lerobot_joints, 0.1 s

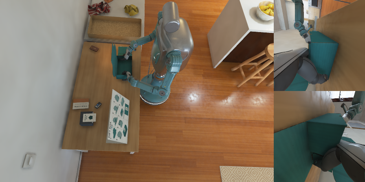R joints -3 16 -18 100 37 -32 -93, 457 -141 25, 77 -12 -63, 15 99 0, 0, tips 14 36 123, 21 48 124, 2 49 125. L joints 13 30 -34 95 73 -38 -104, 451 106 42, 65 -20 -73, 16 98 -13, 42, tips 15 -19 124, 21 -75 126, 4 -75 125. Torso joints 373. Base. Camera 499 929 1544, -10 -40 -91, -99 12 6
{"right_j1.pos": -2.6, "right_j2.pos": 15.6, "right_j3.pos": -18.5, "right_j4.pos": 99.8, "right_j5.pos": 37.4, "right_j6.pos": -31.7, "right_j7.pos": -93.4, "right_grip.pos": 0, "right_thumb_x.pos": 14.5, "right_thumb_y.pos": 36.1, "right_thumb_z.pos": 123.0, "right_index_x.pos": 20.8, "right_index_y.pos": 47.8, "right_index_z.pos": 123.5, "right_middle_x.pos": 1.7, "right_middle_y.pos": 49.4, "right_middle_z.pos": 124.6, "left_j1.pos": 12.8, "left_j2.pos": 30.2, "left_j3.pos": -33.7, "left_j4.pos": 94.9, "left_j5.pos": 73.3, "left_j6.pos": -37.8, "left_j7.pos": -103.8, "left_grip.pos": 43, "left_thumb_x.pos": 14.9, "left_thumb_y.pos": -18.6, "left_thumb_z.pos": 124.2, "left_index_x.pos": 21.4, "left_index_y.pos": -75.1, "left_index_z.pos": 125.6, "left_middle_x.pos": 4.5, "left_middle_y.pos": -75.2, "left_middle_z.pos": 125.0, "t1.pos": 372.7, "forward.pos": 0.0, "left.pos": 0.0, "turn_left.pos": 0.0}

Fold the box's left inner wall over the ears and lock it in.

{"right_j1.pos": -3.0, "right_j2.pos": 16.1, "right_j3.pos": -19.1, "right_j4.pos": 99.0, "right_j5.pos": 38.2, "right_j6.pos": -29.7, "right_j7.pos": -94.5, "right_grip.pos": 0, "right_thumb_x.pos": 17.9, "right_thumb_y.pos": 58.4, "right_thumb_z.pos": 113.4, "right_index_x.pos": 19.3, "right_index_y.pos": 33.8, "right_index_z.pos": 116.2, "right_middle_x.pos": 4.6, "right_middle_y.pos": 39.8, "right_middle_z.pos": 119.5, "left_j1.pos": 12.8, "left_j2.pos": 30.2, "left_j3.pos": -33.7, "left_j4.pos": 94.9, "left_j5.pos": 73.2, "left_j6.pos": -37.9, "left_j7.pos": -103.7, "left_grip.pos": 42, "left_thumb_x.pos": 15.2, "left_thumb_y.pos": -18.9, "left_thumb_z.pos": 124.8, "left_index_x.pos": 21.3, "left_index_y.pos": -72.7, "left_index_z.pos": 125.5, "left_middle_x.pos": 4.5, "left_middle_y.pos": -75.5, "left_middle_z.pos": 124.7, "t1.pos": 372.4, "forward.pos": 0.0, "left.pos": 0.0, "turn_left.pos": 0.0}
